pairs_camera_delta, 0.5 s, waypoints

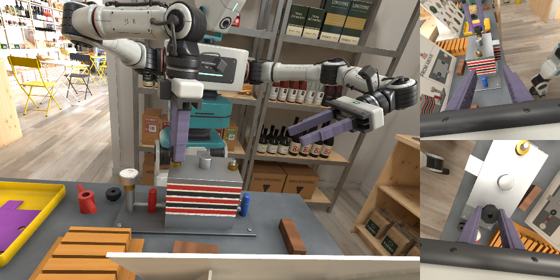R -76 26 480, -13 91 39, 38 41 -83, 35. L 226 -13 535, -92 39 8, -9 -40 91, 56. Base. Camera 1265, 12 -91 -39

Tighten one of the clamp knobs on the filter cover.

R: position x=+0 y=+0 z=+0 rotation rx=-3.5 ry=+25.8 rz=+11.1 grip=+13 | L: position x=+0 y=+0 z=+0 | base forward=+0 left=+0 turn_left=+0.0
